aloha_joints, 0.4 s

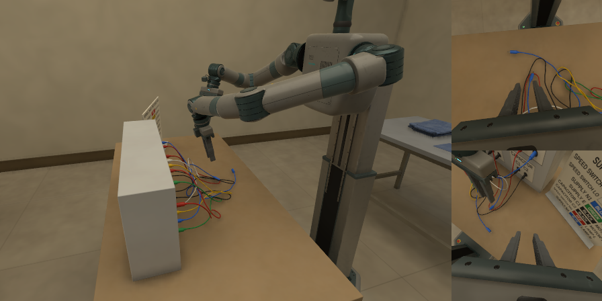R joints 9 65 -5 126 70 -88 6, 493 -420 244, 30 18 -94, 50 -87 -1, 34. L joints 73 -10 -96 63 89 -82 -102, 527 -187 129, -22 -2 -97, -7 100 0, 34. Torso joints 905. Base. Camera 826 902 646, -30 -87 -40, -95 32 1
[1.282, -0.177, -1.678, 1.105, 1.561, -1.439, -1.788, 0.26, 0.157, 1.132, -0.081, 2.192, 1.226, -1.533, 0.098, 0.26, 0.905, 0.000, 0.000, 0.000]

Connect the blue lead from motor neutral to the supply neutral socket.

[1.289, -0.177, -1.749, 1.175, 1.511, -1.419, -2.051, 0.26, 0.157, 1.132, -0.081, 2.192, 1.225, -1.532, 0.098, 0.26, 0.905, 0.000, 0.000, 0.000]
